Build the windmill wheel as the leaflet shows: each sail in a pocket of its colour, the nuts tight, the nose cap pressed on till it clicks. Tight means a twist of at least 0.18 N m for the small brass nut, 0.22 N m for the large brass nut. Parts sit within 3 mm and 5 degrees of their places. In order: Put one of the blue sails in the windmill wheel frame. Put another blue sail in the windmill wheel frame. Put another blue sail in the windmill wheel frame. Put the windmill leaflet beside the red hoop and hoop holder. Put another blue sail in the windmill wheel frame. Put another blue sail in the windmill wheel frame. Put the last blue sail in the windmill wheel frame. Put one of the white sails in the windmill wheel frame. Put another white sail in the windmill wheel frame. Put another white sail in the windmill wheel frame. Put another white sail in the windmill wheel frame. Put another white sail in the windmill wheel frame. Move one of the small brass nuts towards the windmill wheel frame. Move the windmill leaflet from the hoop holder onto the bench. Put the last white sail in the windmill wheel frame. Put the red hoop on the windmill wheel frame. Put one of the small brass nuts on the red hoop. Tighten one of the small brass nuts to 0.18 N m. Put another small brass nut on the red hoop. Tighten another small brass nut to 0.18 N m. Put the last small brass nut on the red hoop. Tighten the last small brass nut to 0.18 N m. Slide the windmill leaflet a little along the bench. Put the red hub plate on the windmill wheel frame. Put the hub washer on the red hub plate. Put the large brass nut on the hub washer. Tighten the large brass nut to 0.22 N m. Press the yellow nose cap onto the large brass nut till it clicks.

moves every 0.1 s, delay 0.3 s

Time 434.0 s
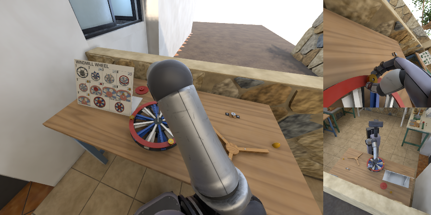C546 R511614368499600500600501506017t514522605i519552605m506553605r491537547e499538300 E474546

R499500498500551500500
R499500498499531500500
hold
hold
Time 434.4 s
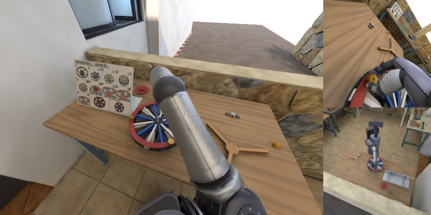C546 R510614367499600501577501436017t514523604i519552605m506553605r491537547e503553311 E474546

hold
Rt499516495
Rt499511497i500495498m499494498
Rt500503500i500499500m500499500
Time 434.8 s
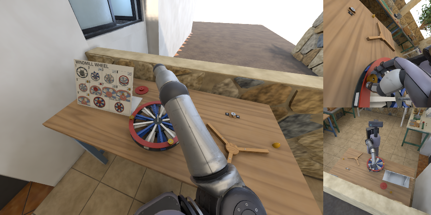C546 R510614367500600500564500423017t514523604i520552605m506553605r491537547e505555312 E474546

Rt500499500i500501500m500501500
Rt500498500i499502500m500502500
R500500499500493500500t500497500i499503500m500503500
R500499500501473500500t500495500i500507500m500506500r500500501
R500499500501453500500t499496500i500507500r500499504
R499498499501438500500t499499500i500505500m500504500r501498506
R500498498500432499500r501498506
